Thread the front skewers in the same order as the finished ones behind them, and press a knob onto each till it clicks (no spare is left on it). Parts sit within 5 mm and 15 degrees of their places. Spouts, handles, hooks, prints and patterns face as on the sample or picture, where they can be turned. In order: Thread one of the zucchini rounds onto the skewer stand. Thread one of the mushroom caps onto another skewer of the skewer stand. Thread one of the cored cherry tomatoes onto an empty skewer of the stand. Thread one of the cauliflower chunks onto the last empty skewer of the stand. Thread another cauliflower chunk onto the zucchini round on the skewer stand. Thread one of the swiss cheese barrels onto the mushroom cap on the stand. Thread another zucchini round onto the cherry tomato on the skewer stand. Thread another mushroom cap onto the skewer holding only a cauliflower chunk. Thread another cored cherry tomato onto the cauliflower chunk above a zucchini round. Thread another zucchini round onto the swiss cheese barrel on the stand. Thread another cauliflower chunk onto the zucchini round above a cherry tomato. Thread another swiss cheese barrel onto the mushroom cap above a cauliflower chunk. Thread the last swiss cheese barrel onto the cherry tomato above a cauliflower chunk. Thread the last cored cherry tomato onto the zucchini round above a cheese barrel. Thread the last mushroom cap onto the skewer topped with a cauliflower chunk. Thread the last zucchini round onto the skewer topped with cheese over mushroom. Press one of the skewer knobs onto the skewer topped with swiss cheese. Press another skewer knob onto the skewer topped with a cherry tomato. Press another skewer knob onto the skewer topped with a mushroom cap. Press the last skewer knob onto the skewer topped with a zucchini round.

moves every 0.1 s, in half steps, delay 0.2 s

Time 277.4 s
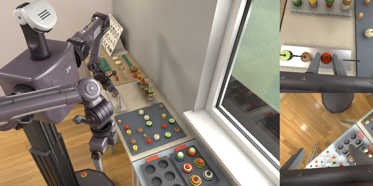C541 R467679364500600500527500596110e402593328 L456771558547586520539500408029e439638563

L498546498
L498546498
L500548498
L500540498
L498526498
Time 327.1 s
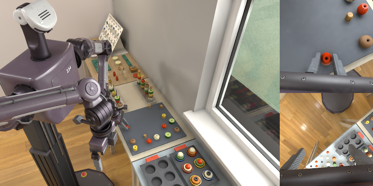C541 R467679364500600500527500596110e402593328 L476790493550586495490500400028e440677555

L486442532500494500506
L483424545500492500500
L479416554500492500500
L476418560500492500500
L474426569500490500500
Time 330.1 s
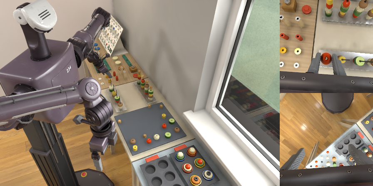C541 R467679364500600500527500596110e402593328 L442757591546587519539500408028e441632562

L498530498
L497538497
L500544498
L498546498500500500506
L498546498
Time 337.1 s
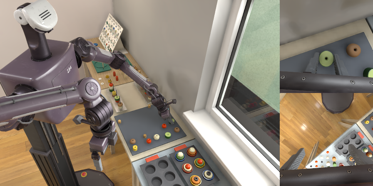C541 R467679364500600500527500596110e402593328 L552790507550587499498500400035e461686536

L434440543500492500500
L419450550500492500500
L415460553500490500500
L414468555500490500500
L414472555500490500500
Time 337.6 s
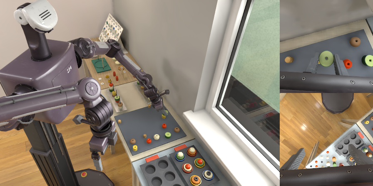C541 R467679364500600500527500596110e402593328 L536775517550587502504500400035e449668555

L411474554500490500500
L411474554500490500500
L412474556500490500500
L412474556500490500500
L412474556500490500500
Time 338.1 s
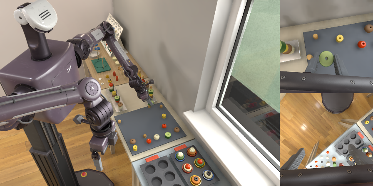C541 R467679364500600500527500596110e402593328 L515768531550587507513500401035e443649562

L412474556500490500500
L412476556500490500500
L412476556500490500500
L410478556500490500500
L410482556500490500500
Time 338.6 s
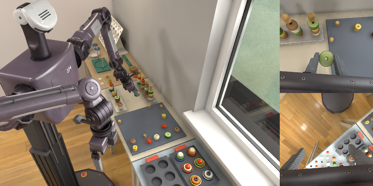C541 R467679364500600500527500596110e402593328 L491761547549587511523500403035e441628561

L410486556502490500500
L410490556502490500500
L410494558500490500500
L412498556500490500500
L426500545500492498500
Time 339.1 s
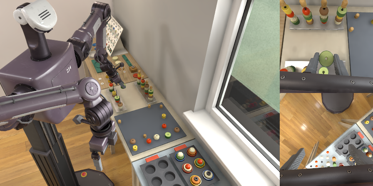C541 R467679364500600500527500596110e402593328 L464756565547587517533500406035e443622559

L446500532500494498500
L469500517502496500500
hold
hold
hold
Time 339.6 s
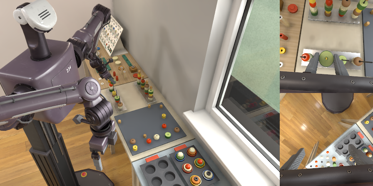C541 R467679364500600500527500596110e402593328 L449757575546586520539500408035e442626560

hold
hold
L496508501
L496520501
L498524498
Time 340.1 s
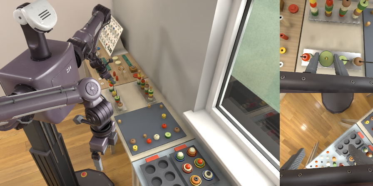C541 R467679364500600500527500596110e402593328 L449757575546586520539500408035e442626560

L498526498
L498542498
L497560497
L498572498
L497572497
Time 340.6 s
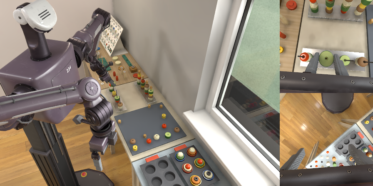C541 R467679364500600500527500596110e402593328 L449764575547586520539500408035e441634562

L497552497
L497528497498500502515
L497512497
hold
hold
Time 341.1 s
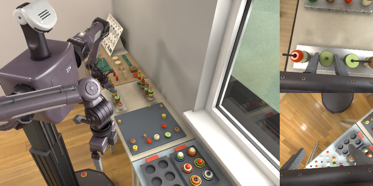C541 R467679364500600500527500596110e402593328 L449779575546586520539500408035e438647563

L500500500
hold
hold
hold
L498472498
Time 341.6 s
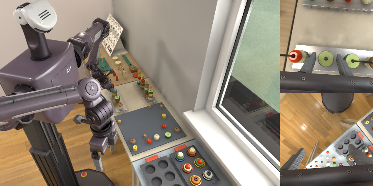C541 R467679364500600500527500596110e402593328 L449779575546587520539500408050e438647563

L498442498500500500495
L499418496
L504408489
L518416470500506498500
L536434447500510498500e504428483
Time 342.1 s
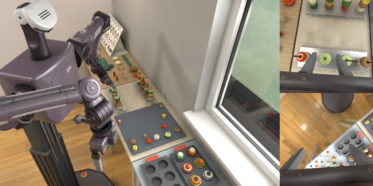C541 R467679364500600500527500596110e402593328 L450763574546587520539500408045e441631562

L551464432500512500500
L557494422500514500500
L560510416500516500500
L560512418500516500500
L560512418500514500500
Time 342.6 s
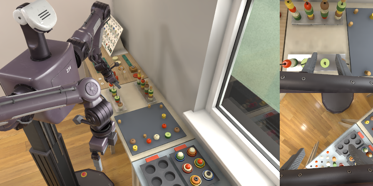C541 R467679364500600500527500596110e402593328 L462755558548587515529500404045e442621559

L560512416500514498500
L558512416500514500500
L558514416500514500500
L560512418500514500500
L560512418500516500500
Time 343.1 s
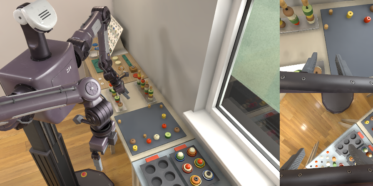C541 R467679364500600500527500596110e402593328 L480759534549587508516500401045e441627561

L558512418500516500500
L558512416498514500500
L558512416498514500500
L558514418500514500500
L558518418500514498500
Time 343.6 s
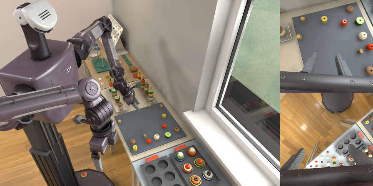C541 R467679364500600500527500596110e402593328 L498764509550587500500500400045e442648562

L558520418500514498500
L557526420500514500500
L555534423500514500500
L553540425500514500500
L550542428500512500500
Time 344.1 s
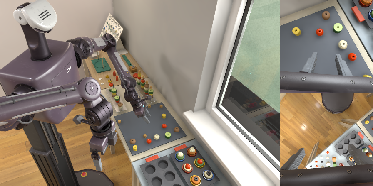C541 R467679364500600500527500596110e402593328 L515771487549587493486500401045e448673553

L540536440500510500500
L528526457500508498500
L511514477
L501502494
hold
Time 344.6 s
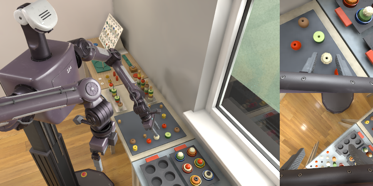C541 R467679363500600500527500596110e402593328 L525780473549587489478500403045e454686542

hold
hold
hold
L500500500
hold
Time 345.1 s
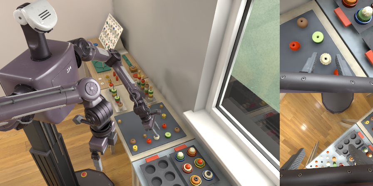C541 R467679364500600500527500596110e402593328 L525780473549586489478500402045e454686542

hold
hold
L496518499
L493538497500500500495
L495540497
L498532500500500500495
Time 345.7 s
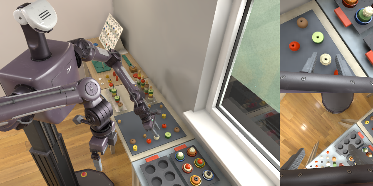C541 R467679364500600500527500596110e402593328 L525783472549587489478500403045e454688540

L498520500500500500495
L496510501500500500495
L496504501
L496500501500500500495
hold
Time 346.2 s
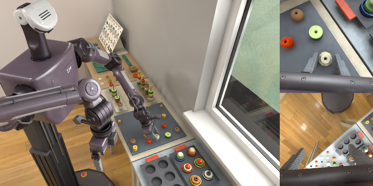C541 R467679364500600500527500596110e402593328 L525790472549587489478500402040e454690538

L498498500500500500495
hold
hold
hold
hold
L498498500500500500495
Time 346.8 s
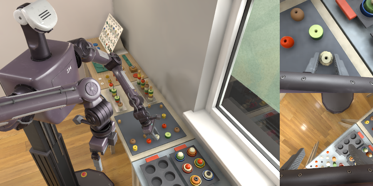C541 R467679364500600500527500596110e402593328 L525790472549587489478500402033e454690538

hold
L500498500500500500495
L500498500500500500504
L498498498
hold
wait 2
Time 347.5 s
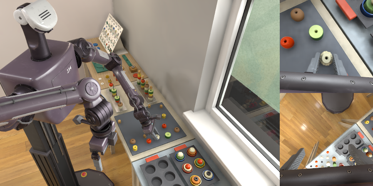C541 R467679364500600500527500596110e402593328 L525790472548587489478500402031e454690538

L496500499
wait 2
L498498500
hold
L495486505
L490462512500498498500
L475444528500494498500
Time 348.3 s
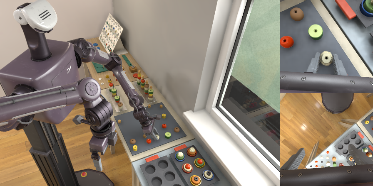C541 R467679364500600500527500596110e402593328 L524790472548587489478500402031e454691538

L460436550500490500500
L446442565500486500500
L440452572500484500500
L439462577500484500500
L437468577500484500500
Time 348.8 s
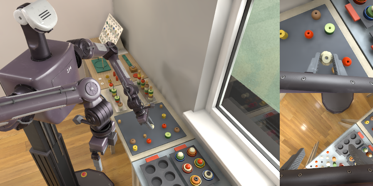C541 R467679364500600500527500596110e402593328 L513774487550586494488500401031e447674553

L435470577500484500500
L435470577500484500500
L435470577500484500500
L435472579502482500500
L435472579502482500500
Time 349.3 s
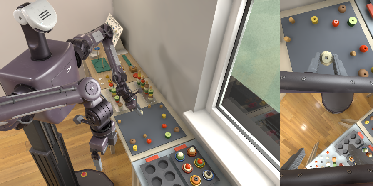C541 R467679364500600500527500596110e402593328 L497766506550587501502499400031e443655561

L435472577500484500500
L435472577500484500500
L435476577500484500500
L433482580500482500500e498454492
L431486580500482500500
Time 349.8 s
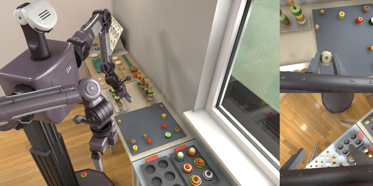C541 R467679364500600500527500596110e402593328 L480758529549587509518500402031e442632562

L432490582502482500500
L432496582502482500500
L438500573500486500500
L451502558500488500500
L469504535502492500500
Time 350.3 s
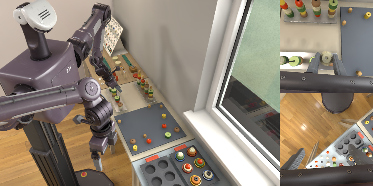C541 R467679364500600500527500596110e402593328 L460756553547587517536500407031e443623560

L485502514
hold
hold
hold
hold
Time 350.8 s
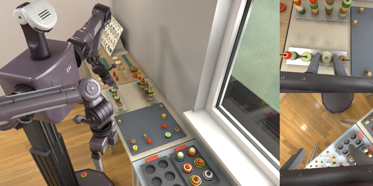C541 R467679364500600500527500596110e402593328 L456757558546587520539500408031e443625560

L498508498
L500520498
L500524498
L498526498
L498540498
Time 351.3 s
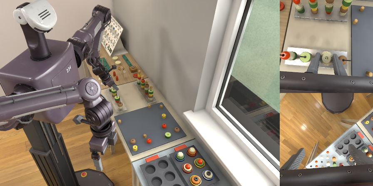C541 R467679364500600500527500596110e402593328 L456760558546587520539500408031e442627561

L497558497
L499568496
L499568496498500500500
L499550496
L499530496498500500515
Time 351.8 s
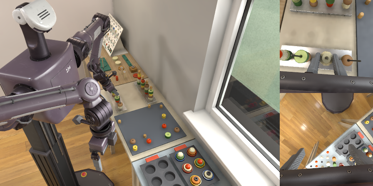C541 R467679364500600500527500596110e402593328 L456773558546586520539501408030e440639563

L499514496
L499506496
L499506496
hold
hold
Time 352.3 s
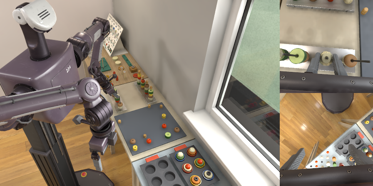C541 R467679364500600500527500596110e402593328 L456778558546586520539500408045e439646563

hold
hold
hold
hold
hold
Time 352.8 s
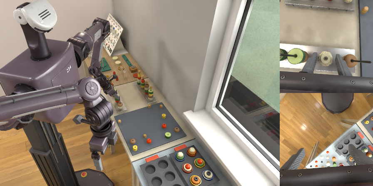C541 R467679364500600500527500596110e402593328 L456779558546587520539500408045e439646563

L500472500
L502444498500500500494
L509424492
L520414488500502500500
L542422479500506500500
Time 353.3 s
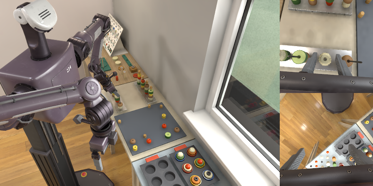C541 R467679364500600500527500596110e402593328 L457771558546587519539500408045e440640563

L565442468500508500500
L578472463500508500500
L584498462500510500500
L586516461500510500500
L585524459500508498500
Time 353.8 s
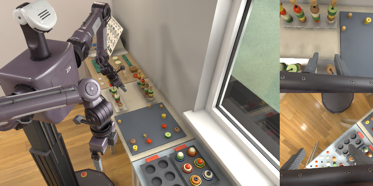C541 R467679364500600500527500596110e402593328 L473756550547587517533500406039e442621559

L585528459500510498500
L583528460500510500500
L583528458500508500500
L583528458500508500500
L583528460500510500500
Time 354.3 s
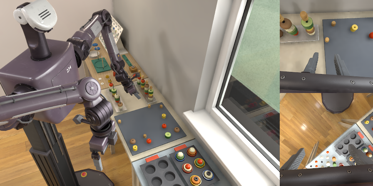C541 R467679364500600500527500596110e402593328 L500764538549586512524500403039e442638562

L583530460500510500500
L581530460500510500500
L581530460500508500500
L581530460500508500500
L579530460500508500500
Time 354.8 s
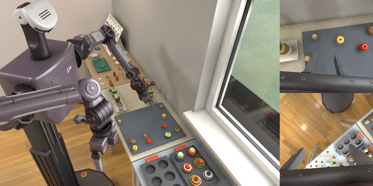C541 R467679364500600500527500596110e402593328 L522772528549587508516500401039e444657560

L566526465500508498500
L546518474500506498500
L522508487
hold
hold
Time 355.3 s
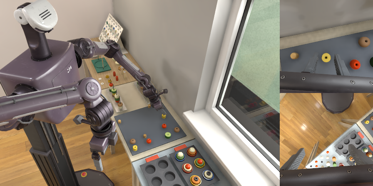C541 R467679364500600500527500596110e402593328 L540780519550587504509500400039e451676550

hold
L498520498
L498540498500500500495
L498540498
L498530498
